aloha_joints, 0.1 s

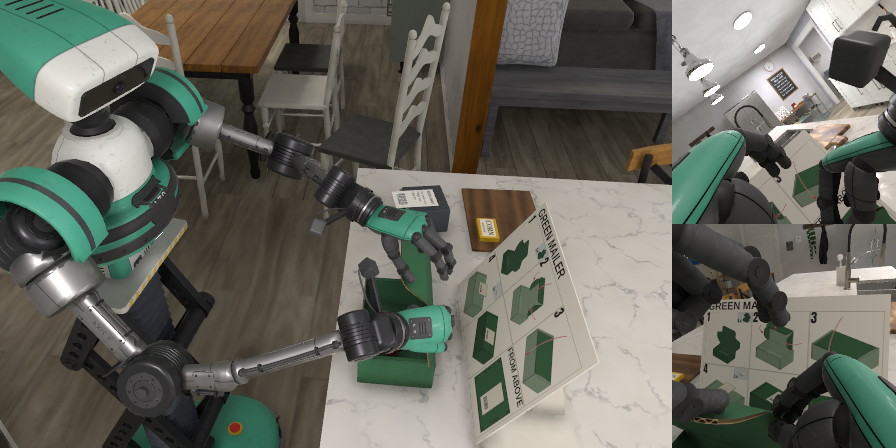R joints 43 17 -23 75 63 -56 17, 632 -51 205, 1 73 -69, 98 14 16, 0, tips 16 39 124, 23 51 125, 6 51 124, -10 42 56, -22 42 51. L joints 60 21 -57 96 12 -58 48, 615 -39 294, 55 -19 -82, -77 26 -58, 59, tips 16 -11 125, 24 -85 125, 6 -86 126, -10 -40 66, -21 -40 59. Torso joints 403. Base. Camera 629 -768 961, -18 77 -62, 97 23 0
[1.053, 0.358, -0.989, 1.681, 0.213, -1.009, 0.841, 0.62, 0.016, -0.011, 0.125, 0.024, -0.085, 0.125, 0.006, -0.086, 0.126, -0.010, -0.040, 0.066, -0.021, -0.040, 0.059, 0.759, 0.302, -0.395, 1.312, 1.099, -0.971, 0.301, 0.00, 0.016, 0.039, 0.124, 0.023, 0.051, 0.125, 0.006, 0.051, 0.124, -0.010, 0.042, 0.056, -0.022, 0.042, 0.051, 0.403, 0.000, 0.000, 0.000]

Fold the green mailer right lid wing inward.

[1.000, 0.385, -0.998, 1.723, 0.171, -0.998, 0.865, 0.71, 0.015, -0.003, 0.124, 0.024, -0.086, 0.125, 0.006, -0.086, 0.126, -0.010, -0.040, 0.066, -0.021, -0.040, 0.059, 0.771, 0.298, -0.397, 1.290, 1.100, -0.975, 0.295, 0.00, 0.018, 0.073, 0.106, 0.019, 0.033, 0.116, 0.005, 0.038, 0.116, -0.011, 0.042, 0.056, -0.022, 0.042, 0.051, 0.403, 0.000, 0.000, 0.000]
